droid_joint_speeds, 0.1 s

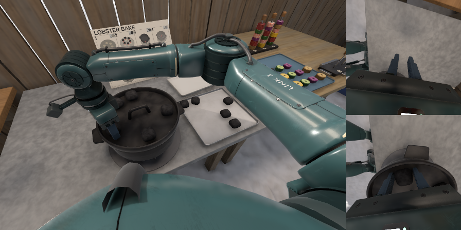R joints 89 -3 -91 81 90 -89 -35, 407 103 157, -1 0 -100, 87 49 -1, 51. L joints 114 75 -110 107 -84 90 -49, 413 388 208, 1 0 -100, 98 18 1, 24. Torso joints 321. Base. Camera 105 -19 526, 64 -16 -75, -25 -97 0

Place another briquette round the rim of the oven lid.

[0.07, 0.00, 0.07, 0.01, 0.06, -0.08, 0.01, 0.48, 0.00, 0.00, 0.00, 0.00, 0.00, 0.00, 0.00, 0.78, 0.001, 0.000, 0.000, 0.00]
